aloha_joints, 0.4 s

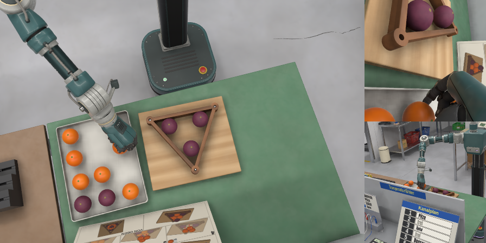R joints 89 66 -118 93 76 -26 -24, 576 -337 43, 24 -34 -91, 62 77 -13, 29, tips 15 16 124, 15 75 125, 7 44 67, -9 40 58, -21 39 54. Torso joints 766. Base. Camera 813 -193 1100, -24 6 -97, 25 97 0
[1.559, 1.150, -2.057, 1.622, 1.322, -0.453, -0.415, 0.30, 0.015, 0.016, 0.124, 0.015, 0.075, 0.125, 0.007, 0.044, 0.067, -0.009, 0.040, 0.058, -0.021, 0.039, 0.054, 0.766, 0.000, 0.000, 0.000]

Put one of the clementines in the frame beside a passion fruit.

[1.631, 1.178, -2.038, 1.679, 1.343, -0.539, -0.419, 0.15, 0.016, 0.028, 0.122, 0.016, 0.064, 0.123, 0.007, 0.044, 0.063, -0.010, 0.042, 0.057, -0.021, 0.040, 0.052, 0.769, 0.000, 0.000, 0.000]
